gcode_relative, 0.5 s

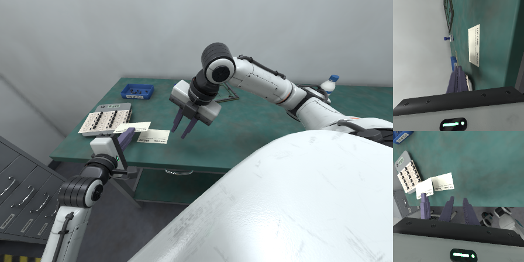R 417 -223 112, 35 22 -91, -83 -39 -41, 28. L 567 -104 74, 71 -65 -28, -23 15 -96, 0. Camera 131 -52 466, 52 -45 -73, -65 -76 0

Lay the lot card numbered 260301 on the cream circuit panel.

T1 G91 G1 X69.9 Y-7.4 Z-28.4 A10.1 B-4.8 C-15.0 S28.2
T2 G91 G1 X106.1 Y36.7 Z8.0 A1.7 B1.7 C1.8 S0.0
